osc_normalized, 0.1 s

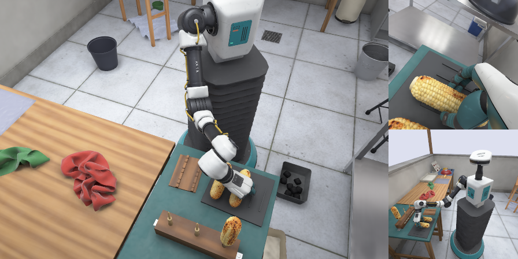R 566 -169 36, -17 15 -97, 68 73 0, 41, tips 15 18 124, 24 74 125, 6 74 125, -10 40 61, -21 40 55. Base. Camera 949 -483 989, -58 20 -79, 32 95 0

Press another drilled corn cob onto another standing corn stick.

[0.000, -0.003, 0.035, 0.000, 0.000, 0.000, 0.46, 0.000, 0.000, 0.000, 0.000, 0.000, 0.000, 0.000, 0.000, 0.000, 0.000, 0.000, 0.000, -0.001, 0.004, -0.006, 0.000, 0.000, 0.000]
